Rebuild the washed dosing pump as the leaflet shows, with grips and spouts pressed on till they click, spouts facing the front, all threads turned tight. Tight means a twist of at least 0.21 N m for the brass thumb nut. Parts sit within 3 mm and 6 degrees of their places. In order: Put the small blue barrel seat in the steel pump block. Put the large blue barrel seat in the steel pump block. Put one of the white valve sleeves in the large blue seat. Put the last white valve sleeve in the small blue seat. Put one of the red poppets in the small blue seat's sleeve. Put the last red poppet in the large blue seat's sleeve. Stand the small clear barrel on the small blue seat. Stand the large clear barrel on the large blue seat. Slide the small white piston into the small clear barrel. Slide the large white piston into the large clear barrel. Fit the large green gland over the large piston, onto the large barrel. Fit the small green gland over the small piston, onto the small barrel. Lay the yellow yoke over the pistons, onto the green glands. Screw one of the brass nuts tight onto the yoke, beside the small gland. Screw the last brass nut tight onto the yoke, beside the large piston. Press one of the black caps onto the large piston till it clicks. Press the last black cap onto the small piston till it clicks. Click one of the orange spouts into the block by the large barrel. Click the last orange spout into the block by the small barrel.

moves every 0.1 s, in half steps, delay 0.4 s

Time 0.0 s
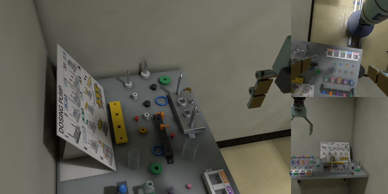C547 R577632338500600500523500403176e669482301

hold
B504500500
B513500500
B526500500
B539500500
B549500500
B555500500
B557499500
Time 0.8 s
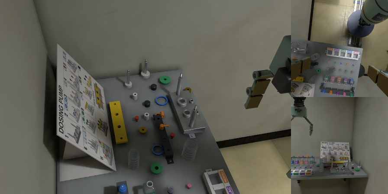C547 R572631337499600500523500403176e664482300

B557499500
B554500500
B546500501
B537500501
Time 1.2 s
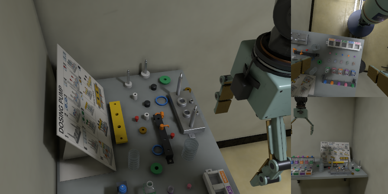C547 R546631331500600500523500403176e641482295

B525500500
hold
hold
hold
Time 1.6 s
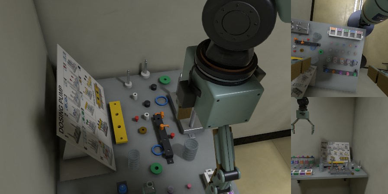C547 R527632326501600500524500403176e621483290

hold
hold
hold
hold
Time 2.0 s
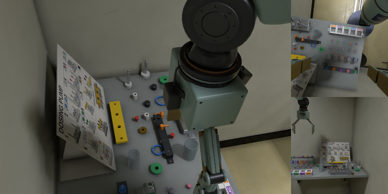C547 R527631326500600500523500403176e618482290

R502502521500514500500
R504502544500530500500
R505504567500542500500
R506506579500552500500
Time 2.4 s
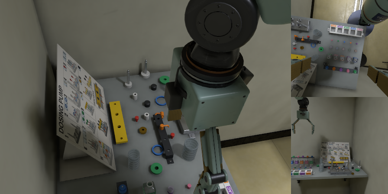C547 R527632326500600500523500403176e619482289

R508506588500558500500
R508506588503558499500
R509506586504556498500
R506506587504556498500
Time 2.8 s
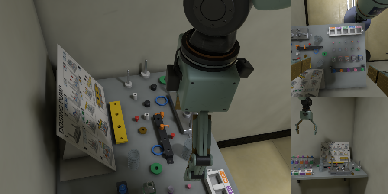C547 R528632340500600499493499400176e616484295

R505506588503556499500
R507504585504556501500
R508506588506556499500
R509506586504556498500
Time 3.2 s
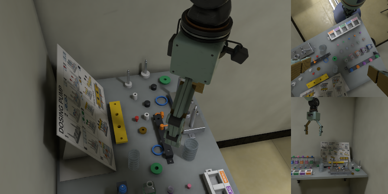C547 R529634361500600498446498416176e612486304

R506506587503556499500
R506506587504556501500
R507506585506556499500
R506506579504552498500
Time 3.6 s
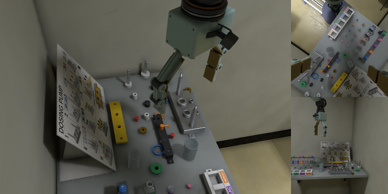C547 R531635380500600498415499447176e609490314

R504504561503538499500
R503502541504526501500
R502500518
R499500504503502499500
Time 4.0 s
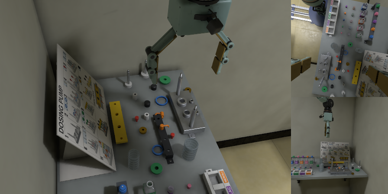C547 R533636396500600498402500482176e606494325

R498500499503500499500
hold
hold
R496524495500512500484
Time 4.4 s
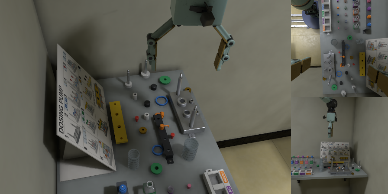C547 R533636402500600499400500494176e605495328

R490550490500526500460
R483576486500538500460
R481592482500546500460
R480604479502552501460
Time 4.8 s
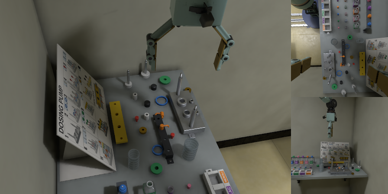C547 R533640401500600500400500501176e604495328

R479602481502552501460
R480600479502552501460
R479602481501552503460
R480602479501552503460
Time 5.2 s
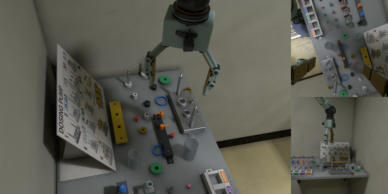C547 R529657398501600500405501532139e596501333

R480600479501552503460
R479602481501552503472
R482602480501552503500
R482600480502552501500
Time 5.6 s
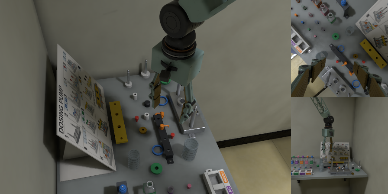C547 R524680393501600500425501567081e584510339

R481592482502548501500
R484572484501536503500
R491546492501524503500
R496520495501512503500
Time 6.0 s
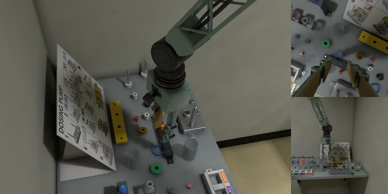C547 R520705388501600500462500593053e571521346

R499506497
hold
hold
R500516500
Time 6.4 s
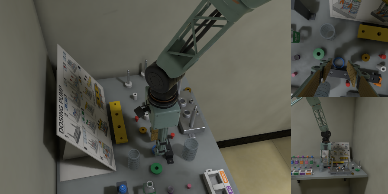C547 R518714387500600500477500597053e565528348

R501528498
R498528499
R498516499
R500510500
